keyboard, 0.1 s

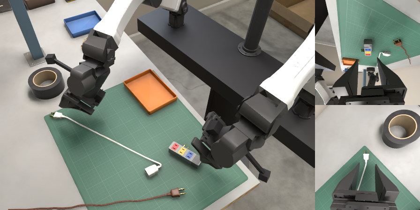R -286 707 599, -50 86 -4, 26 20 95, 44. L 143 692 403, -52 76 38, -51 8 -86, 54. Camera 783, 1 77 63, 100 -1 0

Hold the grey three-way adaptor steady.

R> a6 f3 s3 i2 q1 L> a4 f2 s2 e1
